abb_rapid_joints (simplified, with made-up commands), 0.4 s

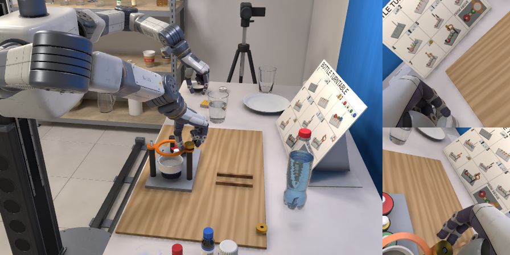R joints 114 38 -128 118 69 -31 49, 492 -71 143, -4 3 -100, 71 70 -1, 35, tips 15 22 125, 24 72 126, 6 71 126, -10 40 66, -22 39 59. L joints 58 81 -64 129 57 -61 46, 470 308 152, 0 0 -100, -99 14 0, 14, tips 15 -26 124, 15 -68 126, 6 -43 74, -9 -40 66, -21 -39 59. Torso joints 647. Camera 632 -1004 689, -13 88 -46, 99 14 0
T_ROB_R: MoveAbsJ [113.8,38.2,-128.1,118.0,68.7,-30.6,48.7], v10, fine, tool0;
T_ROB_R: g_MoveTo 34.9;
T_ROB_R: Set_thumb [15.0,21.7,124.6];
T_ROB_R: Set_index [24.0,71.9,125.6];
T_ROB_R: Set_middle [6.1,71.2,125.6];
T_ROB_R: Set_ring [-10.0,40.3,65.6];
T_ROB_R: Set_little [-21.8,39.3,59.0];
T_ROB_L: MoveAbsJ [58.0,81.0,-63.9,128.9,57.1,-60.6,45.9], v10, fine, tool0;
T_ROB_L: g_MoveTo 14.1;
T_ROB_L: Set_thumb [15.0,-26.3,123.9];
T_ROB_L: Set_index [14.9,-67.8,125.5];
T_ROB_L: Set_middle [6.4,-43.2,73.9];
T_ROB_L: Set_ring [-9.5,-40.3,66.0];
T_ROB_L: Set_little [-21.4,-38.7,59.3];
Set_torso [646.7];

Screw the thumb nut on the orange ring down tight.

T_ROB_R: MoveAbsJ [105.7,41.6,-118.8,109.8,103.2,-32.6,-8.1], v100, fine, tool0;
T_ROB_R: g_MoveTo 34.8;
T_ROB_R: Set_thumb [14.9,21.5,124.6];
T_ROB_R: Set_index [24.5,72.5,125.7];
T_ROB_R: Set_middle [6.1,71.7,125.7];
T_ROB_R: Set_ring [-10.0,40.4,65.2];
T_ROB_R: Set_little [-21.6,39.3,59.3];
T_ROB_L: MoveAbsJ [57.9,81.0,-64.0,128.9,56.9,-60.5,45.9], v10, fine, tool0;
T_ROB_L: g_MoveTo 14.4;
T_ROB_L: Set_thumb [15.1,-27.0,123.9];
T_ROB_L: Set_index [14.7,-67.5,125.5];
T_ROB_L: Set_middle [6.3,-43.4,73.3];
T_ROB_L: Set_ring [-9.5,-40.1,65.7];
T_ROB_L: Set_little [-21.3,-38.7,59.4];
Set_torso [647.9];
